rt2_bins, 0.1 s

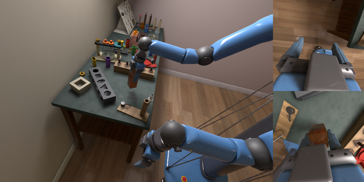R 674 -145 894, 14 10 -99, 61 -79 0, 56. L 511 281 865, 26 0 -97, 0 -100 0, 94. Base. Camera 565 504 1439, 7 -70 -71, -96 -25 15

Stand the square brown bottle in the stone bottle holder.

0 130 128 132 128 127 132 129 128 128 128 128 128 128 0 128 128 128
